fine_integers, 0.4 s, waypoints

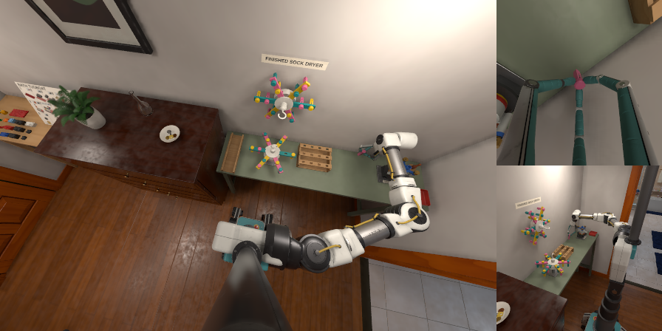R 664 -618 901, 29 -2 -96, 88 38 26, 17, tips 0 -14 198, 14 7 199, -13 8 199. Base. Camera 64 -1 1852, 35 8 -93, 21 -98 -1
66426,-61753,90141,16000,23919,2188,1718,0,-1442,19807,1352,738,19903,-1302,773,19920,0,0,0

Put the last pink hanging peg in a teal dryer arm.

61775,-46317,95949,8759,27452,3546,243,0,263,19218,-1111,-634,18826,1120,-612,18867,-13,5,2
